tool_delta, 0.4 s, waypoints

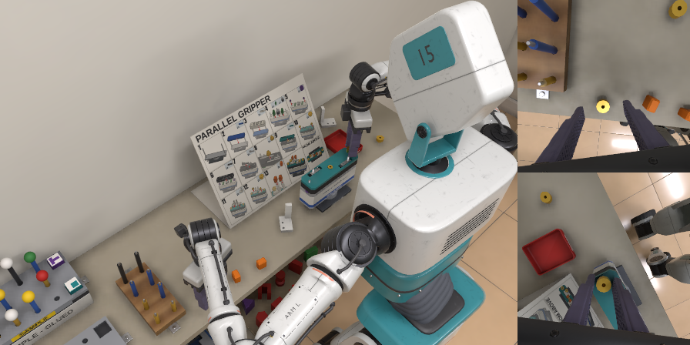R 270 1080 1078, 0 100 0, 8 0 -100, 31. L -120 1174 655, 1 100 0, 55 -1 83, 67. Base. Camera 2070, 0 74 67, 100 0 0

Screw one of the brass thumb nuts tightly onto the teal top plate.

R500500499500500487500 L500500499 B500500500
